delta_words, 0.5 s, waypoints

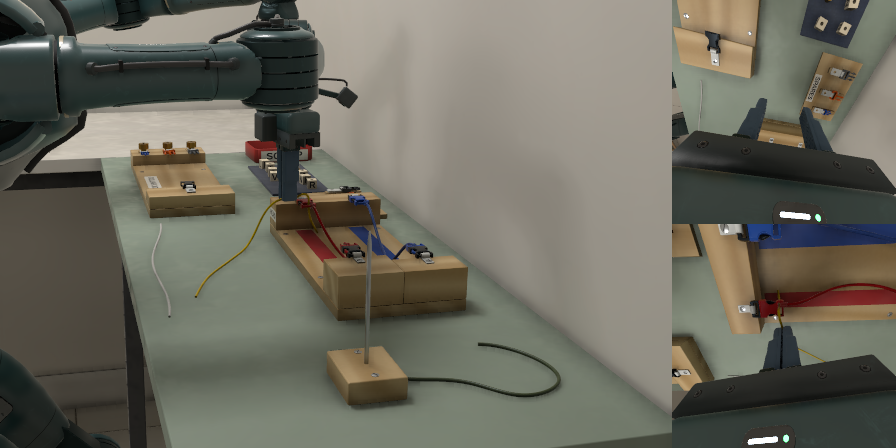R -63 339 1378, 0 100 1, 45 1 -89, 0. L -86 269 1577, 0 100 0, 96 0 27, 47. Base. Camera 1222, 0 27 96, 100 -2 0

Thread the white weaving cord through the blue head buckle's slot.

R right 0 open 27 L away 1 tipaway 0 B500500500
